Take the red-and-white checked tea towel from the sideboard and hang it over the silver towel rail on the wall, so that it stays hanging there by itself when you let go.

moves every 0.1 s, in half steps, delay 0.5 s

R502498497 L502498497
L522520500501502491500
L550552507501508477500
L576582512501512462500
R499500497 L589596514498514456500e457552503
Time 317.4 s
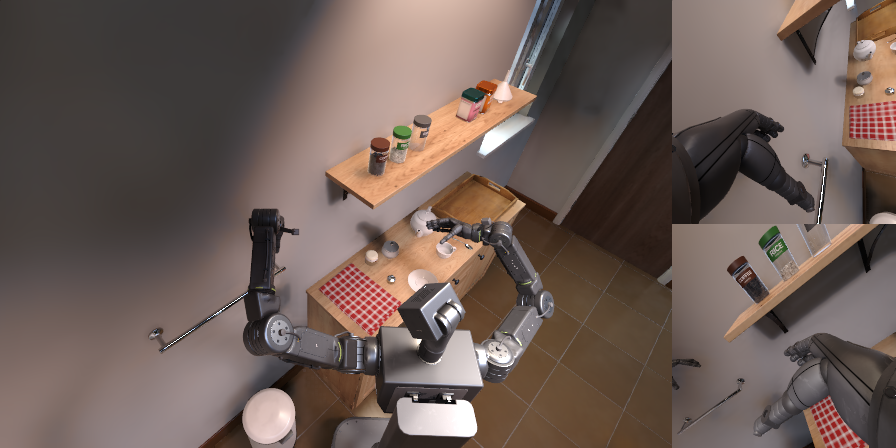C546 R595730464407526473476514596080t513490603i518589604m503590605r489590602l476588586e684771424 L466726448500600500499500400081t513510603i518411604m503410605r489410602l476412586e471712357

L594602515500514454500e457556507
L597604517501514452500e455560513
L597604517502514451500e443582524
L597606517500514450500e441596535
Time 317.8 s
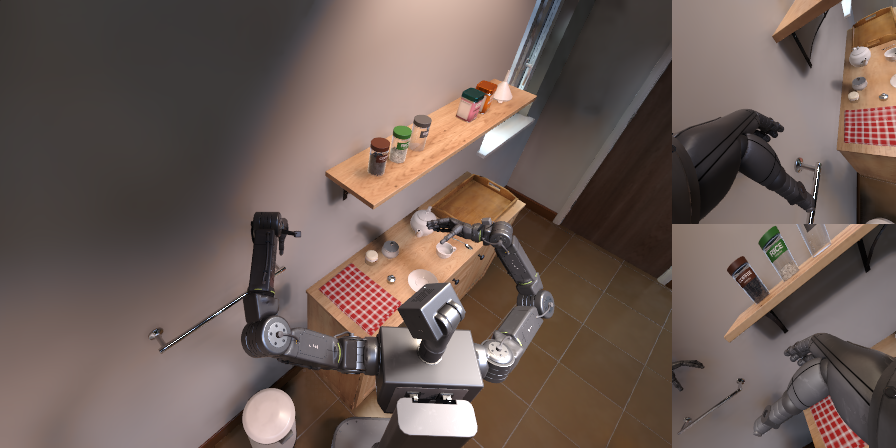C546 R596729464407526473476514596080t513490603i518589604m503590605r489590602l476588586e684771424 L473733450510599500495501400081t513510603i518411604m503410605r489410602l476412586e467715357

L597606517499514451500
L595608520499514451500
L592610521501514452500
L588612520502514451500
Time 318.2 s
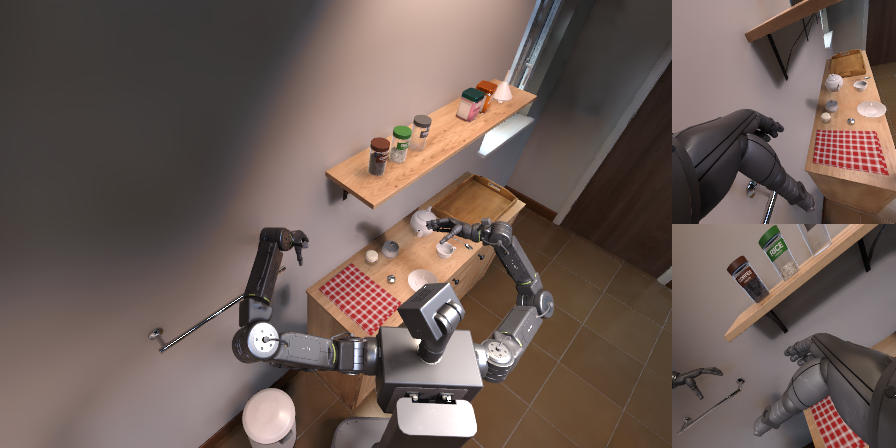C546 R595730464407526473476514596080t513490603i518589604m503590605r489590602l476588586e684771424 L491752453539592498487503401081t513510603i518411604m503410605r489410602l476412586e460725358

L586612522499508458500
L583614524496500471500
L581616526491494484500
L580618525488488492500
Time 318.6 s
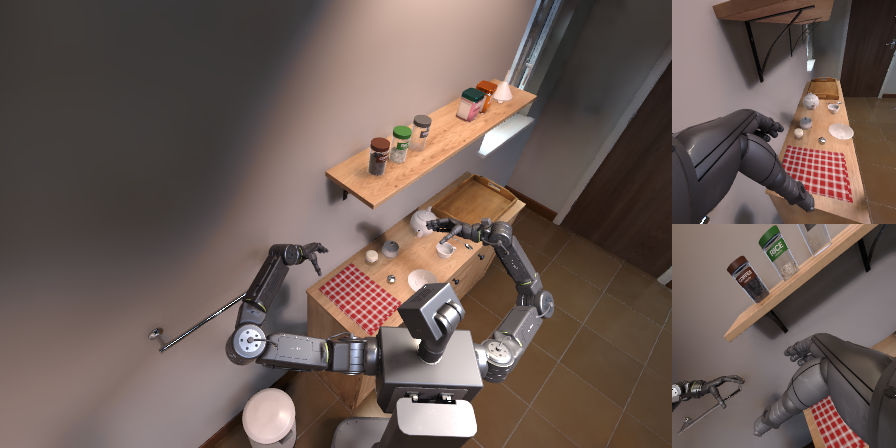C546 R595730464407526473476514596080t513490603i518589604m503590605r489590602l476588586e684771424 L507770457562578493480507402081t513510603i518411604m503410605r489410602l476412586e452741365

L575620528488484497500
L573620532488482499500
L569622534487480501500
L569624534487480501500e546634553
